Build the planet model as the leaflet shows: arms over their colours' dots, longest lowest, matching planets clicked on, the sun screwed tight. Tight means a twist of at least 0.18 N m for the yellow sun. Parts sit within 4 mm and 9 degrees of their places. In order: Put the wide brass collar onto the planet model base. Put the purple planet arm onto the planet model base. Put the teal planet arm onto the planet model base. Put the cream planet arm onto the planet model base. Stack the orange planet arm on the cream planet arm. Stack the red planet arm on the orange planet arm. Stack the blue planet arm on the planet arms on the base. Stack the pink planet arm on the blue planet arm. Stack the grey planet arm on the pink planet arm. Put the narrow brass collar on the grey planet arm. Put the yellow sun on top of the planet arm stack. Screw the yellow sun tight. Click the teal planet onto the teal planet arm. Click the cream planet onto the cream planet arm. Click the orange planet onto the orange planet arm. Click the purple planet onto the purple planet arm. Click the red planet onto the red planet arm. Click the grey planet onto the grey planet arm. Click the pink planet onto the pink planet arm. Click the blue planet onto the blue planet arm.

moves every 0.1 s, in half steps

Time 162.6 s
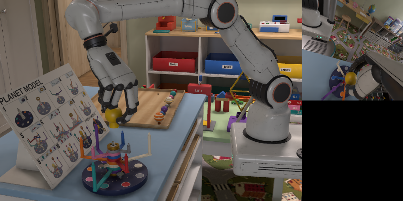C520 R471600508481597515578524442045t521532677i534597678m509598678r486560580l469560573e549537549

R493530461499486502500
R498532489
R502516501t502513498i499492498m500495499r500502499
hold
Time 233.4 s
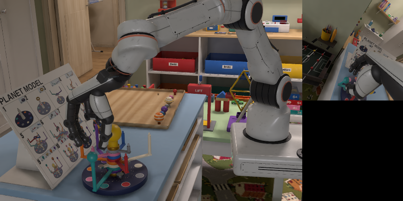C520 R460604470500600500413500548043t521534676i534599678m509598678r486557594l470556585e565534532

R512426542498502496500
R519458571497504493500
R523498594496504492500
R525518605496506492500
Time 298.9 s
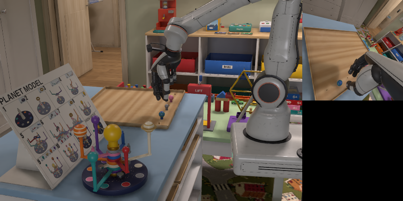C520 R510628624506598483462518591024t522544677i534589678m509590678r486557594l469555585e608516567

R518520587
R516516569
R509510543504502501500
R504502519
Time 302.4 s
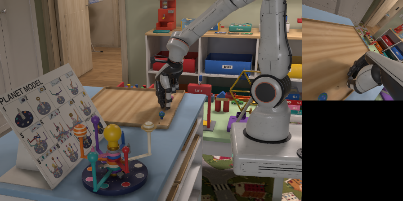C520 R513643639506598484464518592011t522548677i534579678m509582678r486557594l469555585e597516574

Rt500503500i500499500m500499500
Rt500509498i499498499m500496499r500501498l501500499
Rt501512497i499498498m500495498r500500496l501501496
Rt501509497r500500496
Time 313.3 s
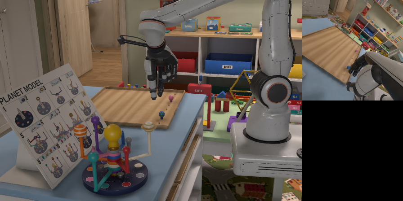C520 R502613591499600491520510597031t521540677i534592678m509592678r486557594l470556584e599516570

R525514602507492500500
R523514601507492500500
R523514604507492500500
R525514605507492500500
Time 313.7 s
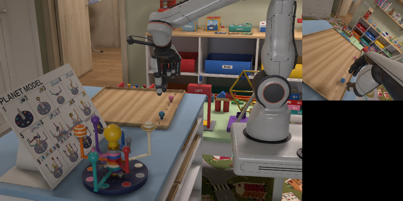C520 R507617613500600493514507599031t521540677i534592678m509592678r486557594l470556584e604516570

R525514605506492502500
R523514604506490502500
R525514602507490500500
R526514603509492501500
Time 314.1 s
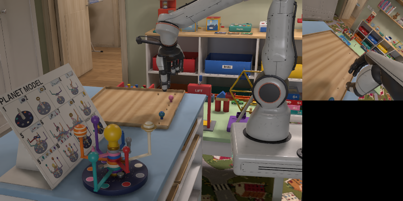C520 R513620636500600495506505600031t521540677i534592678m509592678r486557594l470556584e604516569

R525516605509492501500
R525516605507492500500
R524518599507492500500
R523524594507494500500
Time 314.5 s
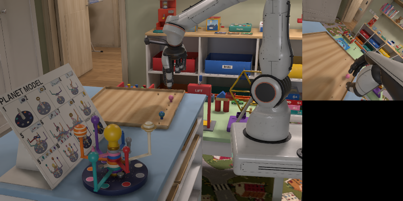C520 R518624658500600497500503600031t521540677i534592678m509592678r486557594l470556584e600516572

R516532565506496502500
R509540533506498502500
R503530509
R501512503
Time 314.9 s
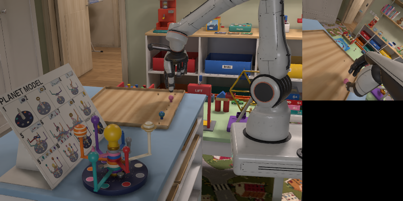C520 R519631664500600499498501600031t521540677i534593678m509592678r486557594l470556584e596516576

hold
hold
hold
hold
hold
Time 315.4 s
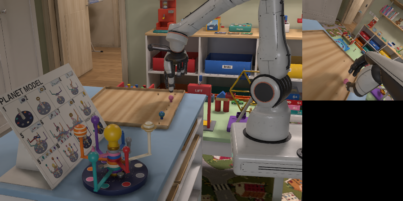C520 R519631665500600500498500600031t521540677i534593678m509592678r486557594l470556584e596516576

R499500497
hold
hold
hold
R503524499
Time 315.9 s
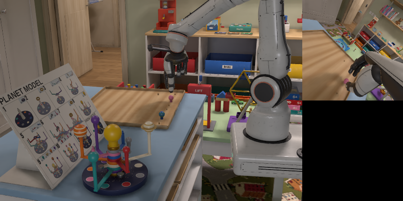C520 R519631664500600500498500600031t521540677i534593678m509592678r486557594l470556584e596516575

R503548499
R503554499
R501540498
R501520498
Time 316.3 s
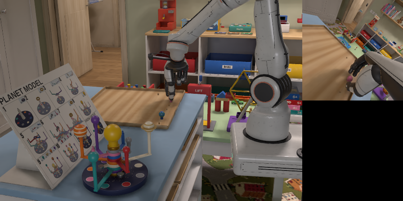C520 R520641664500600499498501600031t521540677i534593678m509592678r486557594l470556584e591517579

hold
hold
hold
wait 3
Rt500506500i500495500m500495500
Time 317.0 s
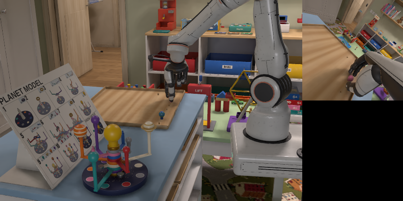C520 R520642664500600500498500600031t521540677i534592678m509592678r486557594l470556584e591517579

hold
Rt500505500i500495500m500495500
Rt500505500i500495500m500495500
Rt500504500i500495500m500495500
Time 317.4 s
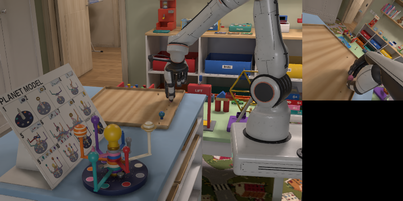C520 R520642664500600500498500600017t522547677i534585678m509586678r486557594l470556584e591517579

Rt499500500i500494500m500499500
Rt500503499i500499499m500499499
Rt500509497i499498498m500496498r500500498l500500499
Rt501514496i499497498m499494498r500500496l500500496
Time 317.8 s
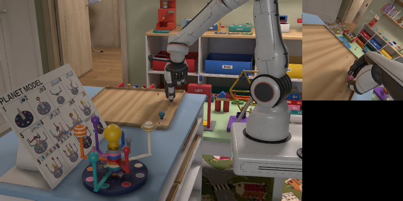C520 R520642664500600500498500600016t521548677i534584678m509585678r486557593l470556584e591517579

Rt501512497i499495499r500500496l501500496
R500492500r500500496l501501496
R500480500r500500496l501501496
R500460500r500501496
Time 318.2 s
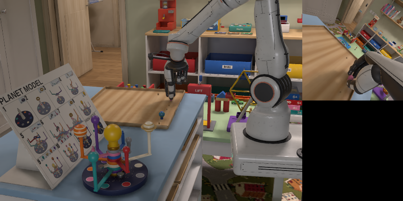C520 R520639664500600500498500600015t522548677i534584678m508585678r486557587l470557578e592517578

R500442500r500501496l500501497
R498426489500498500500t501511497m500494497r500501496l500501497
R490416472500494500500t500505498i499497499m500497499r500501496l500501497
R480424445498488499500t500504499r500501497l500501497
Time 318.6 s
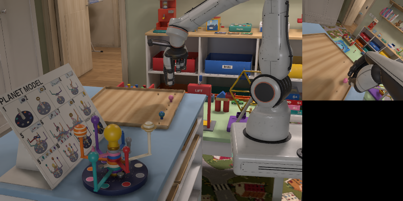C520 R518622660499600501495499600000t522560673i533578676m508579676r486558582l469558574e599516572

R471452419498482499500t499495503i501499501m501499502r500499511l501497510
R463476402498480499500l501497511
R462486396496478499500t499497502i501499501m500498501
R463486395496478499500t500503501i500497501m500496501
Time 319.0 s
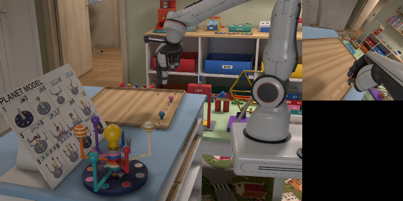C520 R510617639500600501480499598000t521556676i534577678m509577678r486557593l470555585e608516567

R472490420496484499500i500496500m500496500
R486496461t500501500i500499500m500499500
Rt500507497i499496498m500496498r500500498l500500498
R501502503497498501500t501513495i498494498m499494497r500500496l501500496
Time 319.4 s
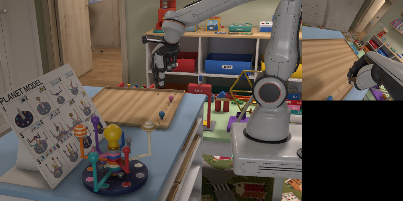C520 R508616631500600500476500597000t522559676i534575678m509574678r486557593l470555584e611516567

Rt501515495i498493498m499493497r500500496
Rt501508498i499496499m499496499r500500496l501501496
R503502507500502500500t501504499i500498499m500498499
R509510526500506500500t501496500i500505500m501506500r499500500l501500500
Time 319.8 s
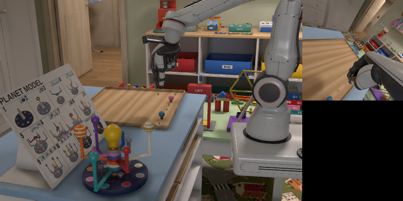C520 R508616633500600499476501597000t521560676i534574678m509573677r486557588l470556579e611516567

R517522546500510500500t500485501i501514502m500512501r499500503l500500502
R523530562500512500500t500483501i501514501m500518502r499501505l500498504
R526532571502514501500t500484501i500513500m500514501r500500503l500500502
R528534575503516499500t500492500m500508499r500500503l500500503
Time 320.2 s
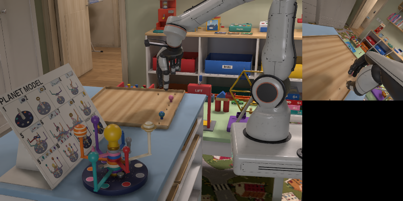C520 R513623647500600499485501599028t522542677i534590678m509592679r486557592l470555583e605516569

R530534576503516499500
R528534573504514501500
R524528560504514501500i500501500
R519522547503512499500
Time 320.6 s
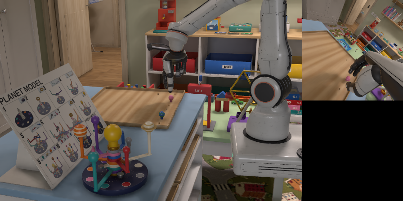C520 R518630661500600499496501600031t522540677i534593678m509593678r486557594l470556585e598516574

R512514532503506499500
R507506515
hold
hold
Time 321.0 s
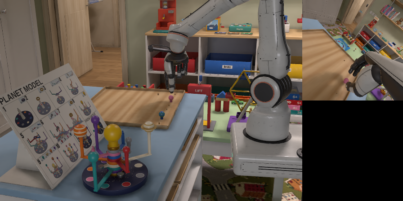C520 R520632664500600500498500600032t522540677i534593678m509593678r486557594l470556585e595516576

hold
hold
R500522500
R500546500
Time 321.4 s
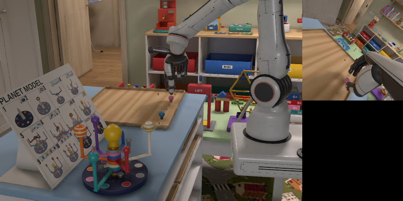C520 R520635664500600500497500600032t522540677i534593678m509593678r486557594l470556585e595517576

R500550500
R500538500
R501520498
hold
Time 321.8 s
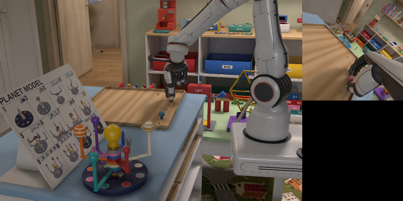C520 R519642664500600500497500600032t522540677i534593678m509593678r486557594l470556585e591517580

hold
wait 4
Rt500505500i500495500m500496500
hold
Rt500505500i500494500m500496500
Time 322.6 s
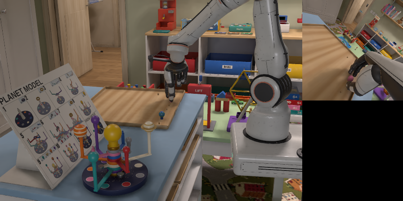C520 R520642664500600500497500600025t522544677i534589678m509590678r486557594l470556585e591517579

Rt500504500i500494500m500496500
Rt500504500i500494500m500496500
Rt500504500i500494500m500496500
Rt500499499i500499499m500496500
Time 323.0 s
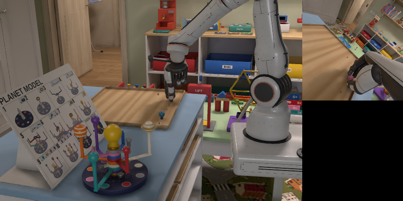C520 R519642664500600500497500600017t522546677i534584679m509586678r486557594l470556585e591517579

Rt500502499i500497499m501500500
Rt500509498i499496499m500499499r500500499l500500499
Rt501515496i499493498m500497498r500500496l501500496
Rt501513497m499495498l501501496
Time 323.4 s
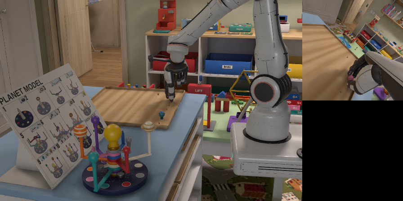C520 R520642664500600500497500600015t521548677i534583679m509586678r486557592l470556583e591517579

Rt502511497r500500496l501501496
R502492501r500500496l501501496
R500480500r500501496
R500462500r500501496l500501497
